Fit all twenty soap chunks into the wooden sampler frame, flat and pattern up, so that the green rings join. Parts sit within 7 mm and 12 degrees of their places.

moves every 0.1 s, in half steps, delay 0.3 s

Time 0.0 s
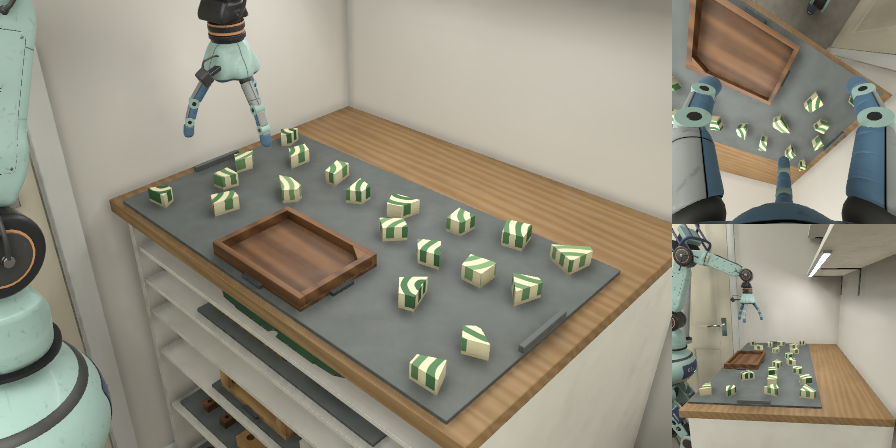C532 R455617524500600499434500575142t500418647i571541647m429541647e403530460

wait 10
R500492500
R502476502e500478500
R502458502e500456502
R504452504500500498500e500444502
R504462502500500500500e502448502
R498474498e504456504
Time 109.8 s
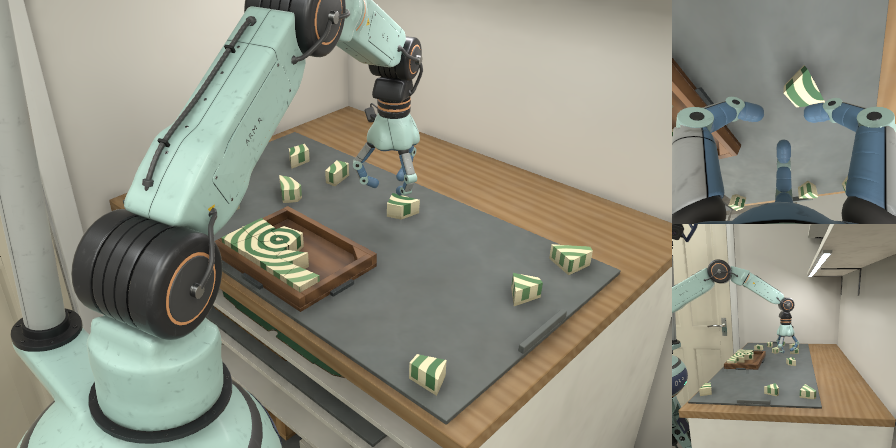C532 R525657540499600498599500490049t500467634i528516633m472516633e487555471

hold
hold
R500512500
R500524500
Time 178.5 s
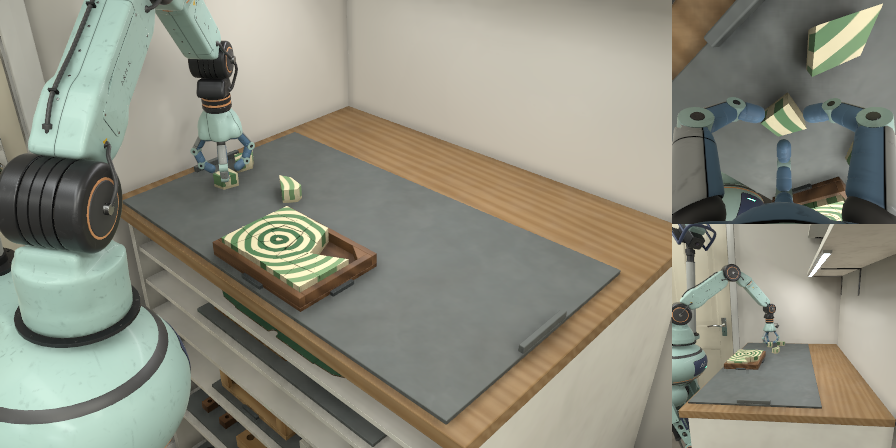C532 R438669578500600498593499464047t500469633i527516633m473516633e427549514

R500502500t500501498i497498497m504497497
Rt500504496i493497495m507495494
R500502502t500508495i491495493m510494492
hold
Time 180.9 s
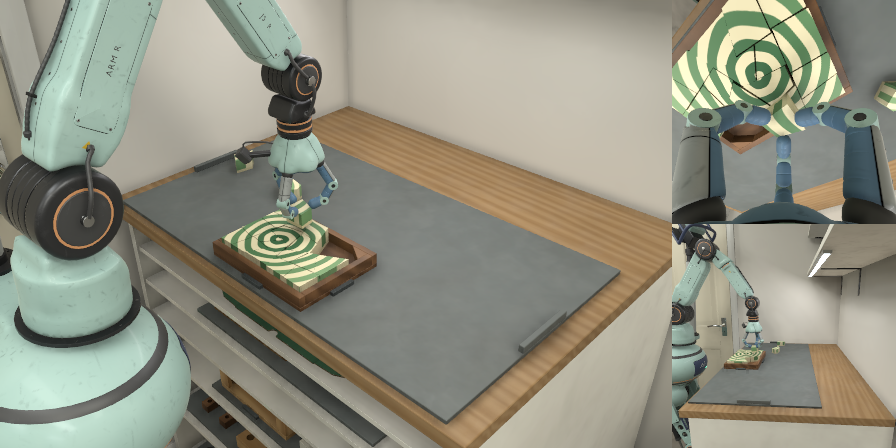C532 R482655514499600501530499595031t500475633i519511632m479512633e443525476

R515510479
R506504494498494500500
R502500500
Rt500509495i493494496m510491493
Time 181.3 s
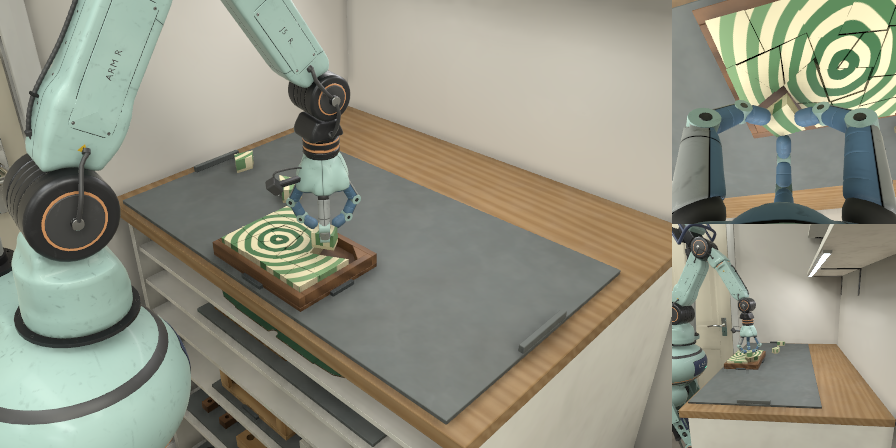C532 R492657500499600500495500600031t500475633i519511632m479512633e448525470

hold
hold
R498500500498502498500
R496502500494502500500
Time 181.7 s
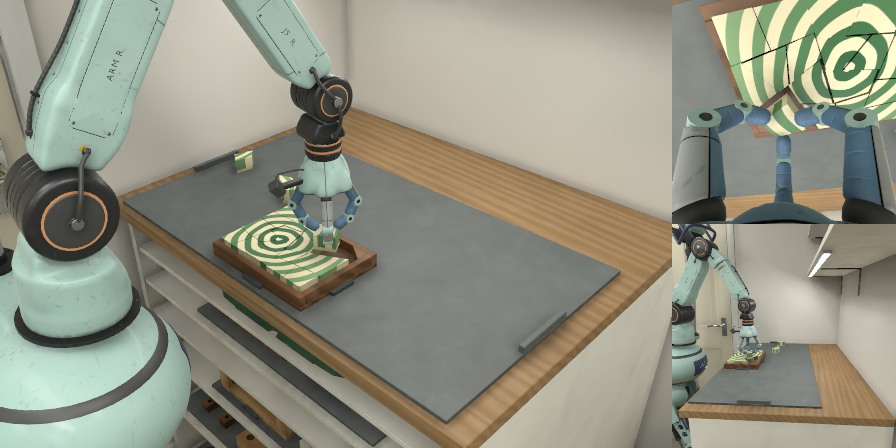C532 R492658500499600500494500600031t500475633i519510632m479512633e449526470

R496504500
R498506500
R498506500
R500508500
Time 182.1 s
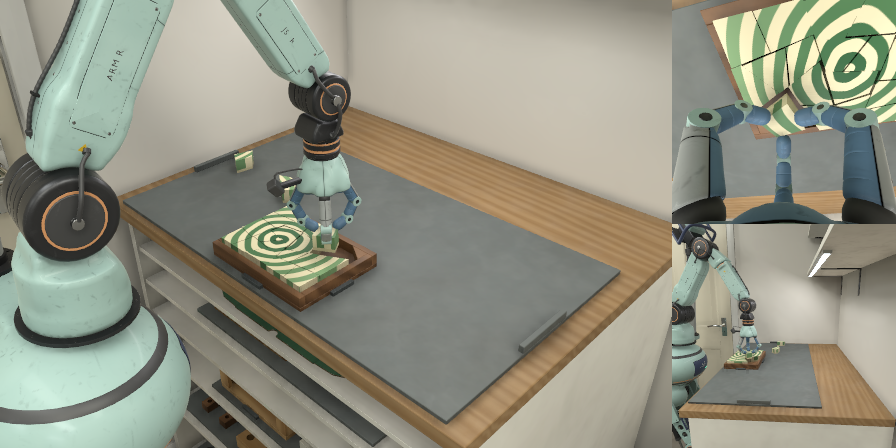C532 R492658500500600498495502600031t500475633i519510633m479512633e449526471

R500510500
R498510500
R496510500
R496510500
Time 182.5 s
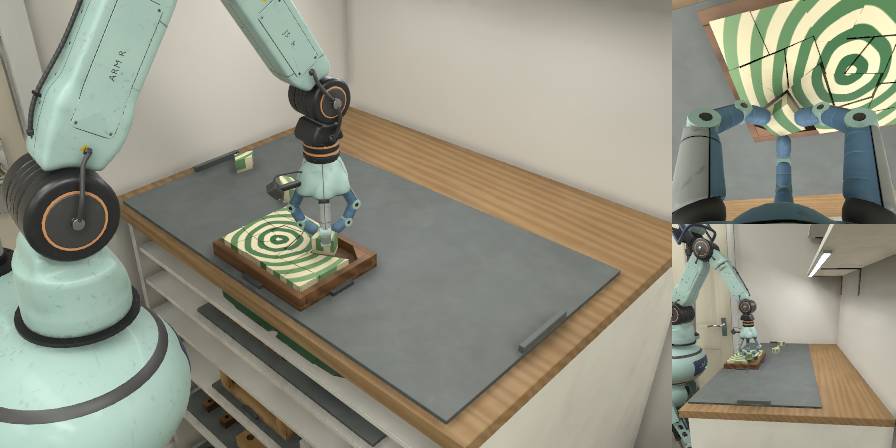C532 R491659500499600497495503600031t500475633i519510633m479512633e449526472

R498510500
R500510500
R500512498
R498512498
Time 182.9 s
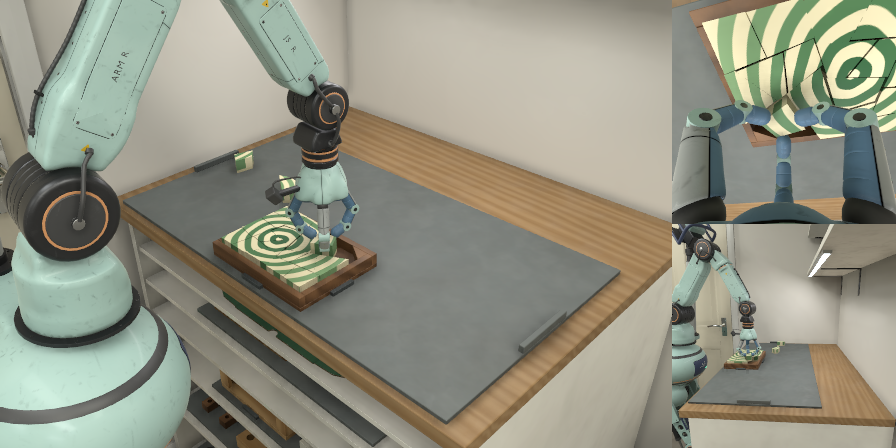C532 R491662500499600497495503600031t500475633i519510633m479512633e450527473

R498510500
R496508500i494495497m509490493
R496508500
hold
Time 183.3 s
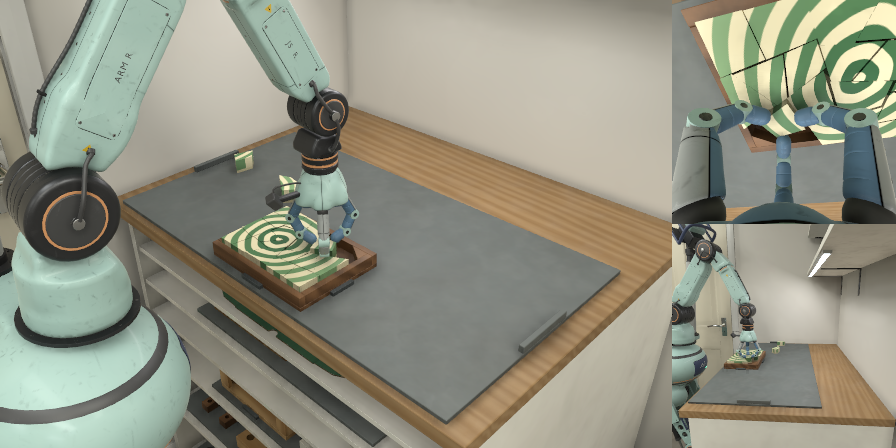C532 R491664500499600497495503600031t500475633i519510633m479512633e452528474

R500502500
hold
hold
Rt500506497i496497498m506494496
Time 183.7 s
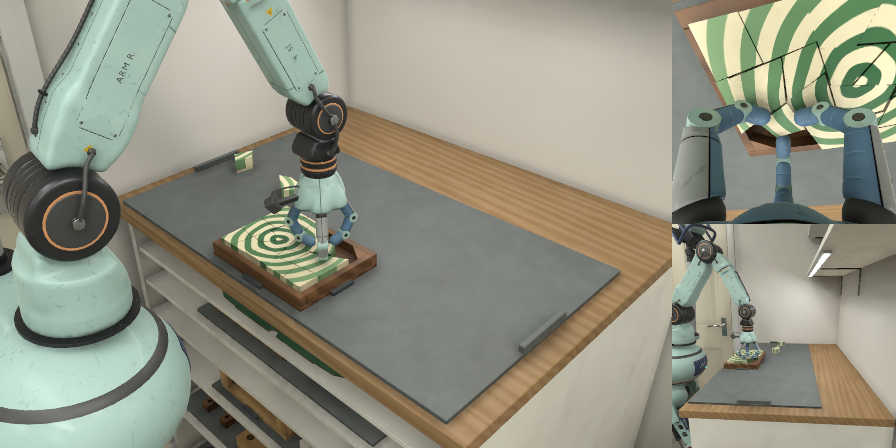C532 R490666500499600497495503600031t500475633i519510633m479511633e452529474

R500496500t500501499i499499499m502498499
R500492500t500498500i501501500m499501500
R500486500t500496500i503502500m497502500
R500474500t500493500i508505500m494504500
R498464504t500495500
R491466517500496500500
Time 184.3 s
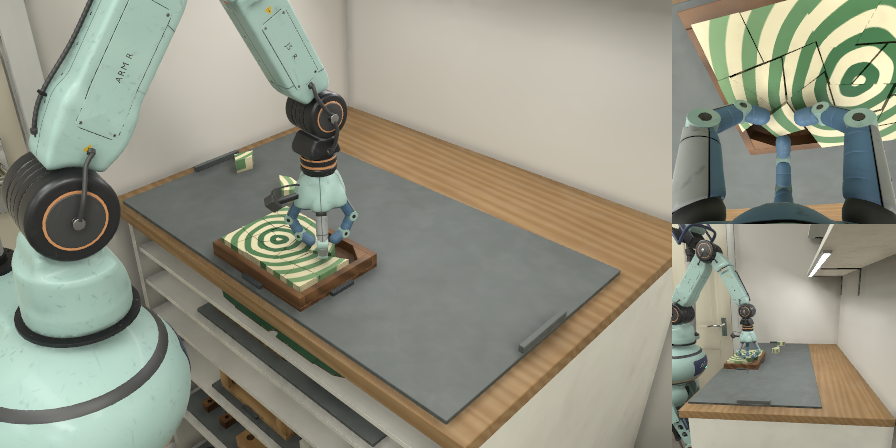C532 R490664500499600497495503600032t500474633i519510633m479511633e452529474

R482476537500490500500
R468490570500480500500t500501500
R456498599500472502500
R447500617500468502500m500500499
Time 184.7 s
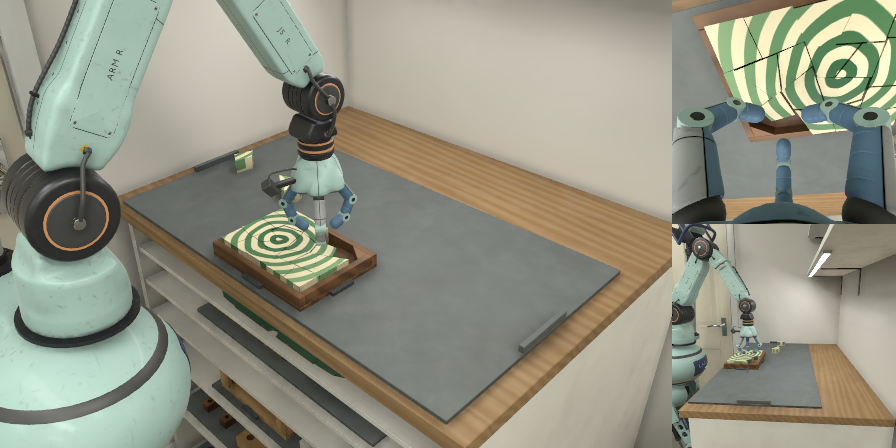C532 R489658502500600497492503600046t500468633i526515633m473515633e448526472

R442500623502466502500
R442500621504466502500
R442500621504466500500
R445500619502466500500
